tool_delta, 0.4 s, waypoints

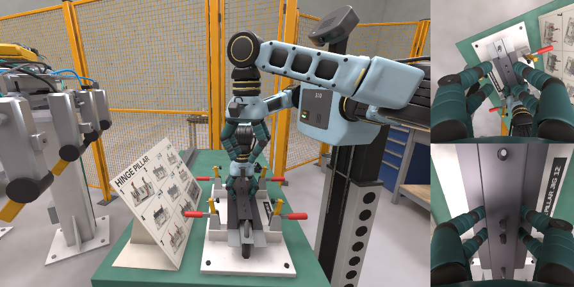R 88 385 632, 1 100 -1, 100 -1 -5, 37, tips 18 -26 130, 19 27 131, -19 27 131, -19 -26 130. L 67 159 440, 0 100 1, -91 0 42, 26, tips 19 22 131, 19 -21 131, -19 -21 131, -19 21 131. Base. Camera 487, -1 29 96, 100 2 0

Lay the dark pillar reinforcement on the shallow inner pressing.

R500500505500500500485t501530487i500453471m500454473r500545474 L499500500500500500501t500500500i500500500m500500500r500500500 B500500500
